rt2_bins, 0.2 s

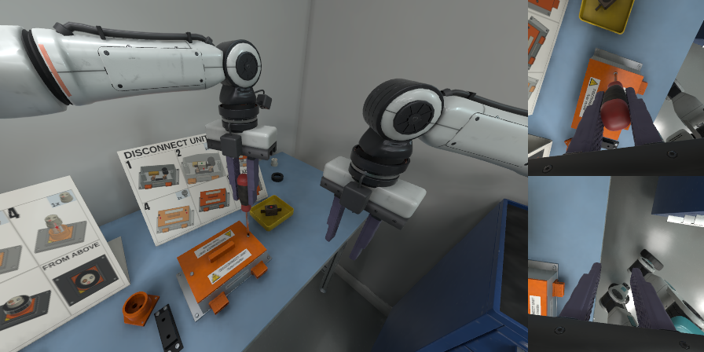R 349 -201 1028, 0 0 -100, -85 -53 0, 42. L 473 -12 1068, -2 1 -100, -51 -86 0, 29. Base. Camera 157 -12 1340, 82 -12 -57, -14 -99 0

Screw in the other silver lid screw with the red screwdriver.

0 128 128 128 128 128 128 171 128 128 128 128 128 37 255 128 128 128
